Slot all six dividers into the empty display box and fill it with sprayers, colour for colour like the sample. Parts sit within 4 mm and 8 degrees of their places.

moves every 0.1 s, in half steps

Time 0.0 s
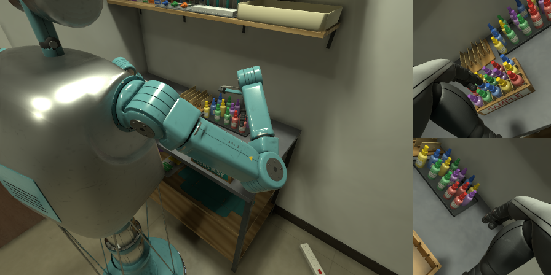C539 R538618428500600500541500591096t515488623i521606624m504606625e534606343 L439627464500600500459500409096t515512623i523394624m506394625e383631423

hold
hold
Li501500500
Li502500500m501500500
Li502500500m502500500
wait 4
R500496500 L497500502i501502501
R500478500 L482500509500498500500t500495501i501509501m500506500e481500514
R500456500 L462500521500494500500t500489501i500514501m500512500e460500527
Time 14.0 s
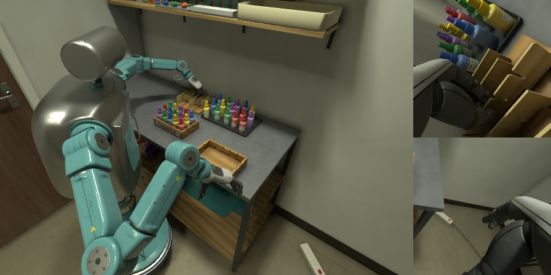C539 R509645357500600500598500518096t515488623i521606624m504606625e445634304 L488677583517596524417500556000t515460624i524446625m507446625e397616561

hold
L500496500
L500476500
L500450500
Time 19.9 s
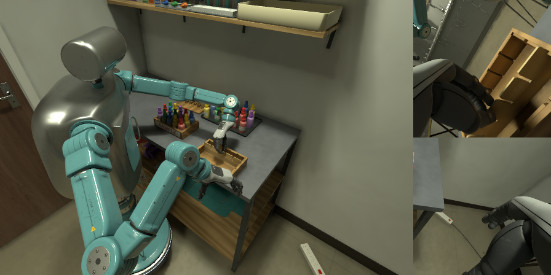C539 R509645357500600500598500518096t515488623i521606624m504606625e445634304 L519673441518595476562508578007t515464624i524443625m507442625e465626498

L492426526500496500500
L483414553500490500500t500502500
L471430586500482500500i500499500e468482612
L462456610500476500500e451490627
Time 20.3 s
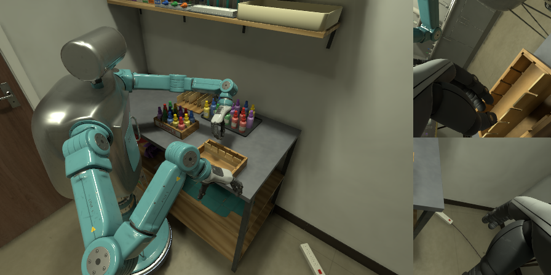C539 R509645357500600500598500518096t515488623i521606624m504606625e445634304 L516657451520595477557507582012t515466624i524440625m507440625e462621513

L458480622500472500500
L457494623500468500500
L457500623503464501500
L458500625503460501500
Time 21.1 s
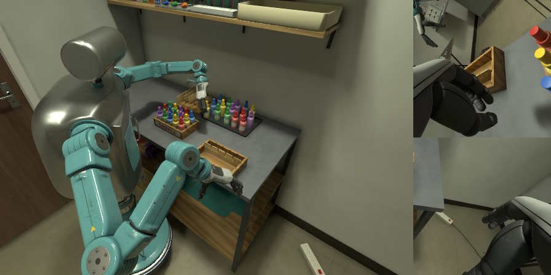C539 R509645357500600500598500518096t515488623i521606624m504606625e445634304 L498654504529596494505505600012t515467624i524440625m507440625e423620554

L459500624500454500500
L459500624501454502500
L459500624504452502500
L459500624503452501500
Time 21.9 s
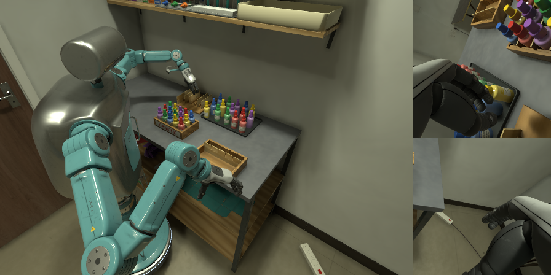C539 R509645357500600500598500518096t515488623i521606624m504606625e445634304 L480655557525596515442502581012t515467624i524440625m507440625e386608562

L459502624504462502500
L459504624502466503500
L463516622501470502500
L465534614501474502500
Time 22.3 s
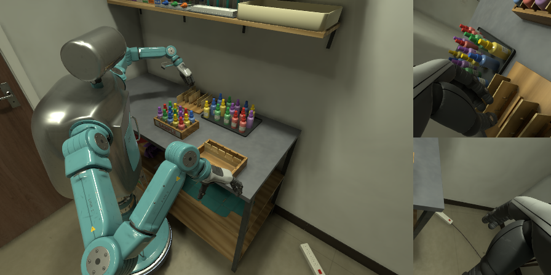C539 R508645357500600500598500518096t515488623i521606624m504606625e445634304 L471656583519596522423501564012t515467624i524440625m507440625e382605561

L472558588503482501500
L482572558503488501500
L490562530
L496540512
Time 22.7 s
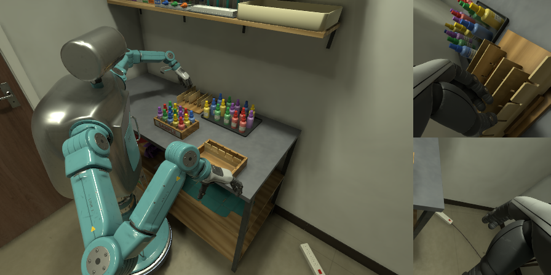C539 R509645357500600500598500518096t515488623i521606624m504606625e445634304 L466669597516596524417500556012t515467624i524440625m507440625e384608561

L498518501
hold
L500500500
hold
L502500499
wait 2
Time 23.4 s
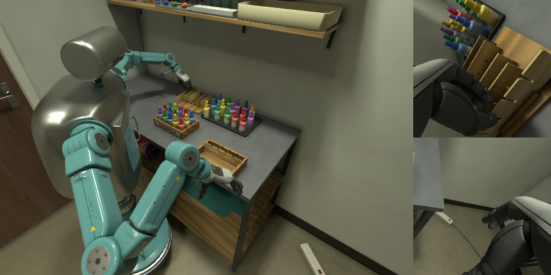C539 R509645357500600500598500518096t515488623i521606624m504606625e445634304 L466671598516596525417500556012t515467624i524440625m507440625e385608561

L502500499
hold
hold
hold
L499520498t500496500i500505500m500505500
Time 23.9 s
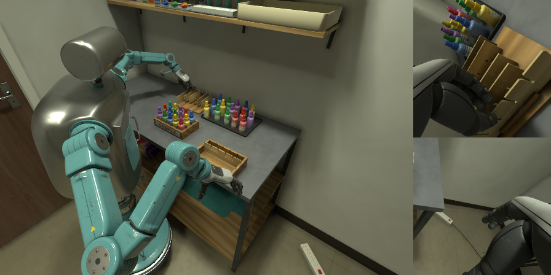C539 R508645357500600500598500518096t515488623i521606624m504606625e445634304 L467671597516595525417500556012t515467624i524440625m507440625e385609561

L499536498499500498500
L500532500i500505500m500505500
L499516503t500497500i500505500m500505500
L500506500t500497500i500505500m500505500
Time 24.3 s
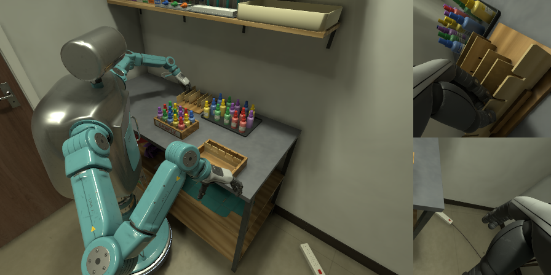C539 R509645357500600500598500518096t515488623i521606624m504606625e445634304 L466677598517595524417501556002t515463624i524446626m507446626e386610562

Lt500497500
Lt500498499i499501499m499501499
Lt501492497i499503498m499503498
Lt501487495i498505497m499505496
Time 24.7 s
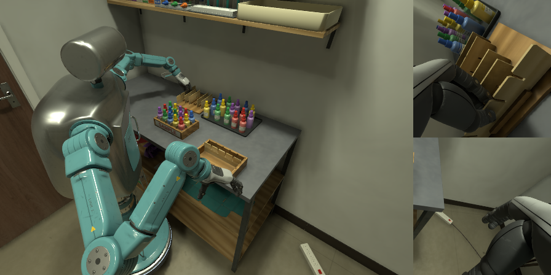C539 R509645357500600500598500518096t515488623i521606624m504606625e445634304 L466677597517595524417500556000t515462624i524447625m506448625e386610562

hold
Lm499506497
L500494500
L500476500
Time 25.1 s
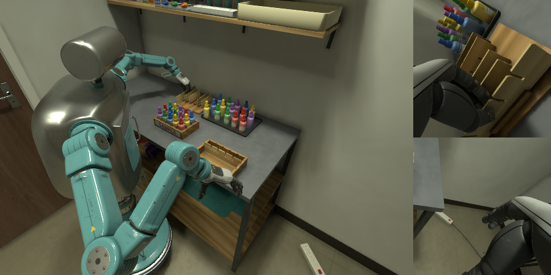C539 R509645357500600500598500518096t515488623i521606624m504606625e445634304 L466676597517596524417500556000t515461624i523447625m506448625e386610562

L500450500
L500416500
L501390497
L505384478500502500500
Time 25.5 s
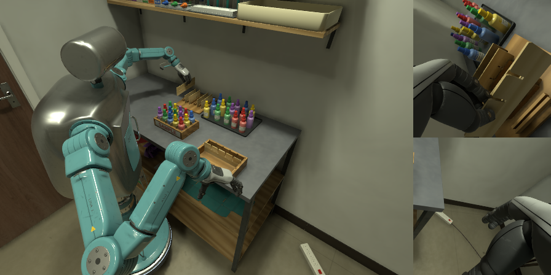C539 R508645357500600500598500518096t515488623i521606624m504606625e445634304 L467657597517595524417500556000t515461623i523447625m506448625e383606561

L511396458500506500500
L520430426500514500500
L527464399498522501500e493500500
L531488382498528501500e500506500
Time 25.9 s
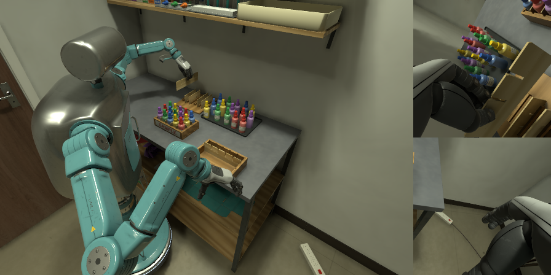C539 R508645357500600500598500518096t515488623i521606624m504606625e445634304 L471645579520596522424500566000t515461623i523447625m506448625e381604561

L534496376499530498500e511508503
L532500374499534498500
L532500374497538499500
L532500374497540499500
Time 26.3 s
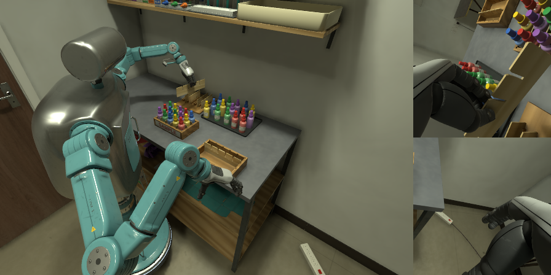C539 R508645357500600500598500518096t515488623i521606624m504606625e445634304 L479644553525595516444501583000t515461623i523447625m506448625e385606561

L534502376497542499500
L534500376497544499500e568524500
L534500376497544499500e581526494
L534500376497544499500e585526490
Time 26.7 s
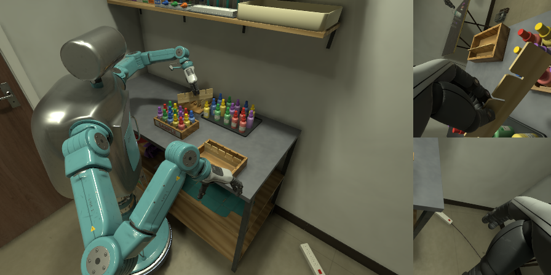C539 R508645357500600500598500518096t515488623i521606624m504606625e445634304 L486644526529595507472502596000t515461623i523447625m506448625e399612561

L534502376498546501500e599526481
L534500376498546501500
L534500376497546499500
L534500376497544499500
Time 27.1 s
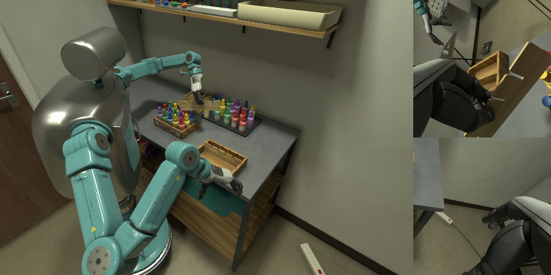C539 R508645357500600500598500518096t515488623i521606624m504606625e445634304 L493645499529596496505503600000t515461623i523447625m506448625e420617556

L535500375497544499500
L535498375499542498500e605506430
L535498375499540498500e598498423
L534500376497538499500
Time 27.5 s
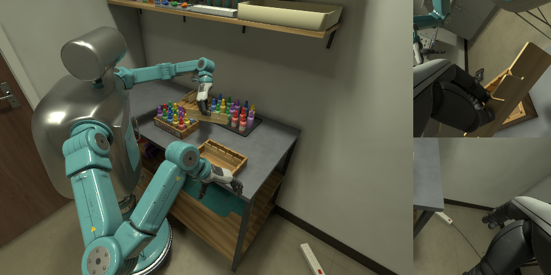C539 R508645357500600500598500518096t515488623i521606624m504606625e445634304 L501644473527595486535504594000t515461623i523447625m506448625e443619542

L534500376498536501500
L535500375500534500500
L535502375499530498500
L532516384499526498500e554490389
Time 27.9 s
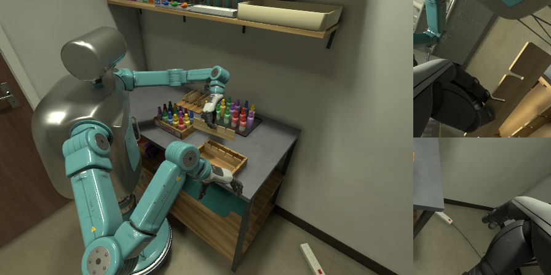C539 R509645357500600500598500518096t515488623i521606624m504606625e445634304 L508645446522595480556505583000t515461623i523447625m506448625e460619519

L527536399499520498500e536496402
L518560430499512498500t500489496
L511576460500506500500
L507566484
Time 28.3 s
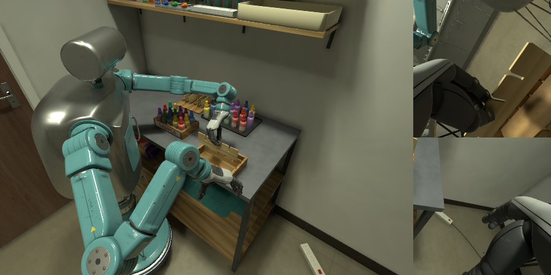C539 R509645357500600500598500518096t515488623i521606624m504606625e445634304 L512658433520596478563505577000t515461623i523447625m506448625e465621503

L501540494
L499518498
hold
hold
hold
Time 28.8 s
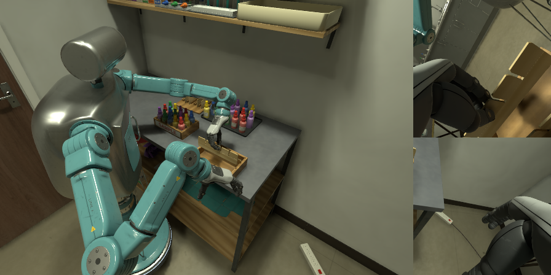C539 R509645357500600500598500518096t515488623i521606624m504606625e445634304 L512662433520595478563505578000t515461623i523447625m506448625e465624502

hold
hold
L499498503
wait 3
L500512496500504500500
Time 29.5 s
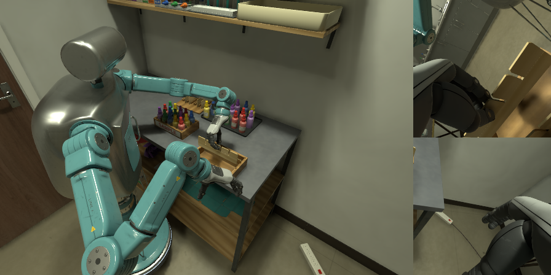C539 R508645357500600500598500518096t515488623i521606624m504606625e445634304 L512661433520595478563504577000t515461623i523447625m506448625e465624502

L500524493501506497500
L500524496
L500518500500502500500
L500520500
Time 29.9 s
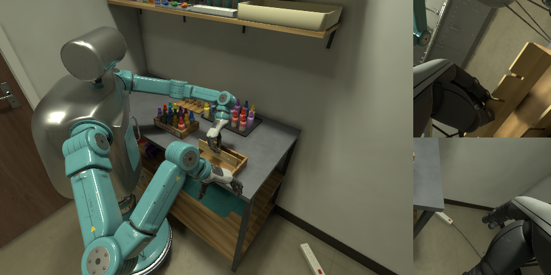C539 R508645357500600500598500518096t515488623i521606624m504606625e445634304 L512666432520595477565504576000t515461623i523447625m506448625e465626501

L500526500
L500538500
L500546500
L500540500
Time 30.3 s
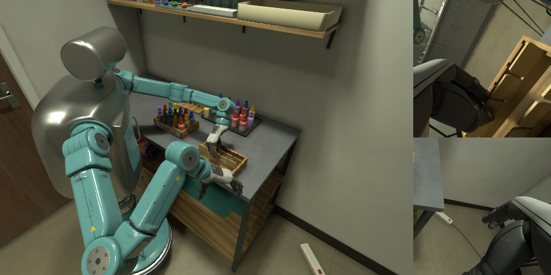C539 R509645357500600500598500518096t515488623i521606624m504606625e445634304 L512674432520595477565504575000t515461623i523447625m506448625e464630499

L500530500
L500516500
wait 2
L500500500t500495498i499503499m500503498
Lt501500500i500501500m500501500
L500498500t500501500i500499500m500499500
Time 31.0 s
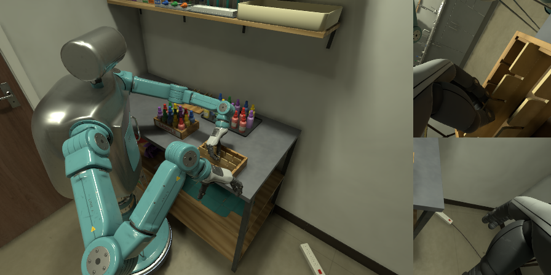C539 R508645357500600500598500518096t515488623i521606624m504606625e445634304 L512677432520595478565504576000t515462624i523447625m506448625e463631499

L500496500t500501500i500498500m500498500
L500492500t500502500i500497500m500497500
L500484500t500502500i500497500m500497500
L500468500t500505500i500494500m500493500
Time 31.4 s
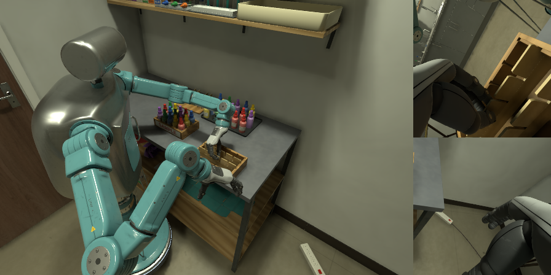C539 R509645357500600500598500518096t515488623i521606624m504606625e445634304 L512675432520595478565504576005t515464624i523444625m506445625e463631499

L499448506i500494500m500493500e507470515
L499426529502494499500
L497416560503486501500
L494434593502478503500m501499500
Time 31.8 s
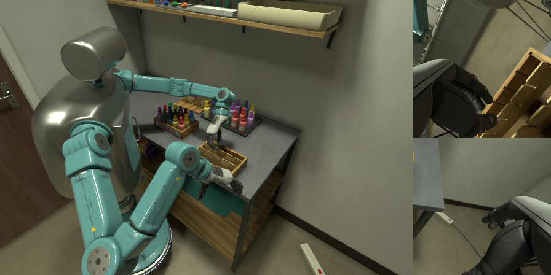C539 R509645357500600500598500518096t515488623i521606624m504606625e445634304 L512661439522595480562503579015t515468624i524438625m506438625e463624507

L491462618503470505500
L491484630504462507500e449494607
L492494632504456507500e441494602
L492500632504452510500e436496594
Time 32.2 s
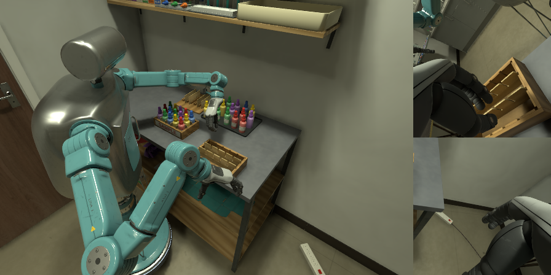C539 R509645357500600500598500518096t515488623i521606624m504606625e445634304 L510656465522597488539503592015t515468624i524438625m507437625e453622528

L492502632504450510500e432496584
L493500634504446510500e430490576
L493498634502444511500
L492500632500444512500
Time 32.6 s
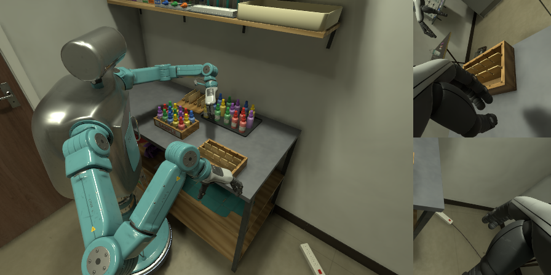C539 R508645357500600500598500518096t515488623i521606624m504606625e445634304 L508656493518598497501502600015t515468624i524438625m507437625e438621545

L493500634500444512500
L493500634500444512500
L493500634499444510500
L493502634499446510500e449482527
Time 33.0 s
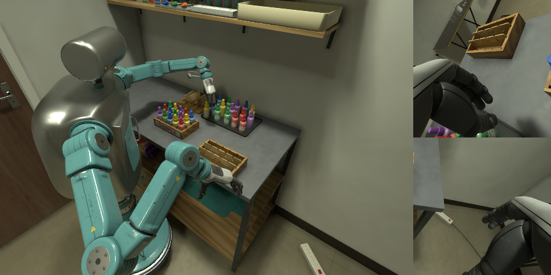C539 R508645357500600500598500518096t515488623i521606624m504606625e445634304 L506656522510599502460502592015t515468624i524438625m507437625e425619553

L493500636498448508500
L494498635497450507500
L493502634497454507500
L492514632497460507500
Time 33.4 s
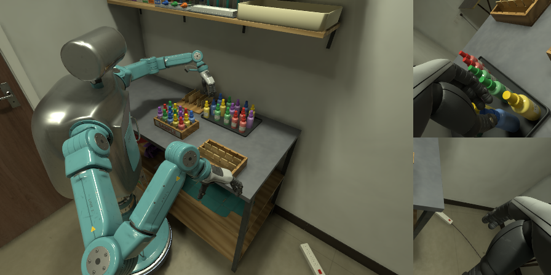C539 R508645357500600500598500518096t515488623i521606624m504606625e445634304 L504656550503600502430501571015t515468624i524438625m507437625e419617557

L494528626496466505500
L494552600498476504500
L497568568499486503500
L499562536
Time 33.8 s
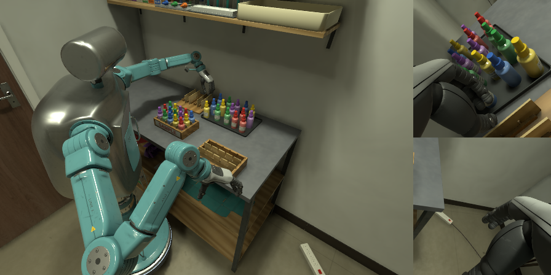C539 R508645357500600500598500518096t515488623i521606624m504606625e445634304 L502666572500600499418500557015t515468624i524438625m507437625e422619555

L501540513502498499500
L501520502
hold
hold
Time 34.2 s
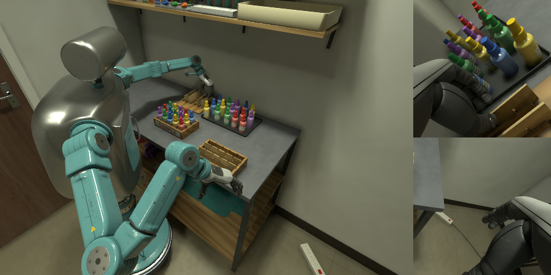C539 R508645357500600500598500518096t515488623i521606624m504606625e445634304 L502671573500600500417500556015t515468624i524438625m507437625e423621554

L500500500
hold
L500508500t500497500i500504500m500505500
L500524500501500502500
L499532498i500504500m500505500e503506498
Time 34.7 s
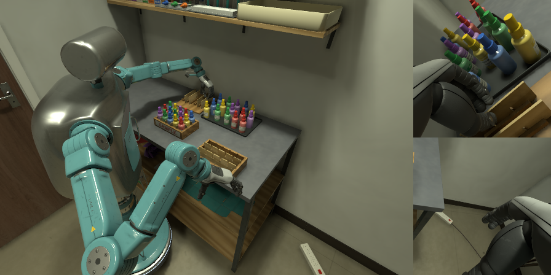C539 R508645357500600500598500518096t515488623i521606624m504606625e445634304 L502674573499600500417499556009t515466624i524442625m507442625e423622554

L500526500t500497501i500504500m500505500e501502497
L500512500i500504500m500505500
L500504500t500497500i500504500m500505500
L500502500t500495500i500505500m500504500
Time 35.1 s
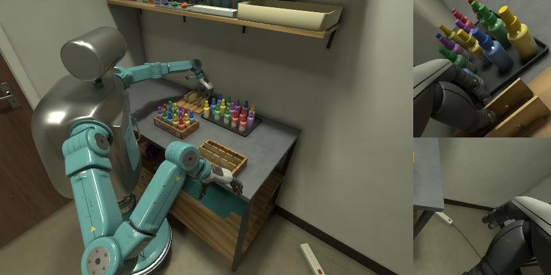C539 R509645357500600500598500518096t515488623i521606624m504606625e445634304 L502677573499600500417499556002t515463624i524446625m507447626e424622554

Lt500495500
Lt500497499i500500499m499502499
Lt501492496i499502498m499504497
Lt502487494i498504497m499506496
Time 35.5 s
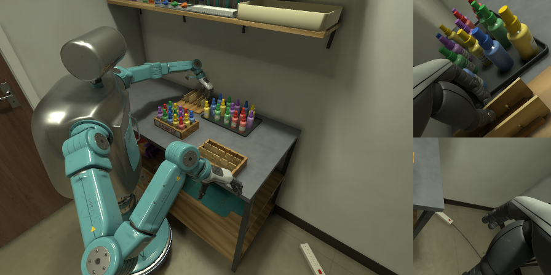C539 R509645357500600500598500518096t515488623i521606624m504606625e445634304 L502677573499600500417499556000t515462624i524447625m506448625e424622554

hold
L500486500t501489496
L500464500
L500432500i500504499
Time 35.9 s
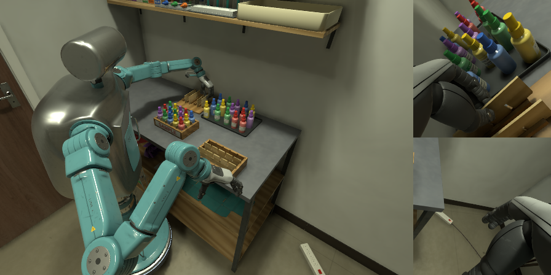C539 R509645357500600500598500518096t515488623i521606624m504606625e445634304 L502672573499600500417499556000t515461623i523447624m506448625e423621554

L500402500
L503388486
L505392466
L509418435
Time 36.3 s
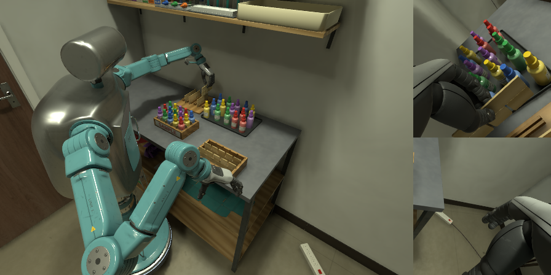C539 R509645357500600500598500518096t515488623i521606624m504606625e445634304 L503650569500600500417499556000t515461623i524447625m506448625e422614556

L515454403e482488509
L521482381499502498500e485496507
L521496371
L520500370
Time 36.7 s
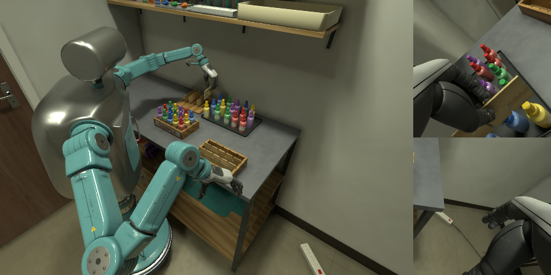C539 R508645357500600500598500518096t515488623i521606624m504606625e445634304 L507646544500600501418500557000t515461623i524447625m506448625e419612557

L520502370497502499500
L522502369
L522500369497502499500
L520500370497504499500e545500477
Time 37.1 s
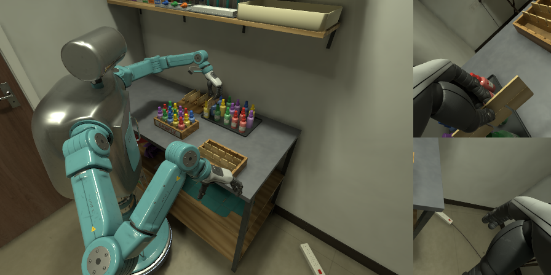C539 R509645357500600500598500518096t515488623i521606624m504606625e445634304 L512646516500600500419500558000t515461623i524447625m506448625e426614554

L521498371498504497500e550496471
L521500371
L521500371499502498500
L521500371497502499500
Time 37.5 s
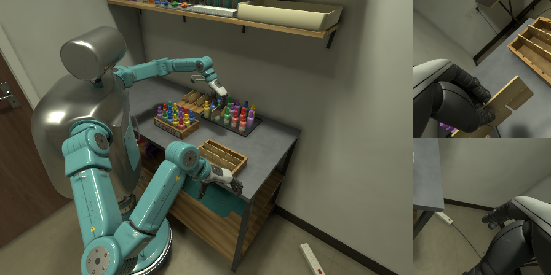C539 R508645357500600500598500518096t515488623i521606624m504606625e445634304 L516646489502600499420502560000t515461623i524447625m506448625e438614546

L521500371497502499500
L520500370499502498500e564492437
L520500370499502498500
L521500371499502498500
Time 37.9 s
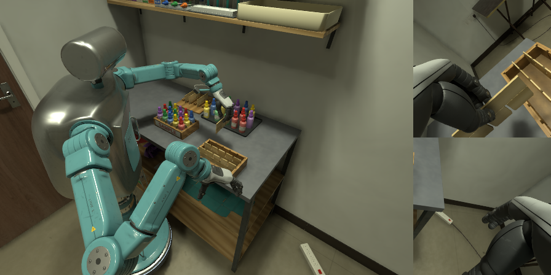C539 R508645357500600500598500518096t515488623i521606624m504606625e445634304 L521646462502600498421503561000t515461623i524447625m506448625e452613532

L521500371499502498500
L520502372499502498500
L519508375
L517528395
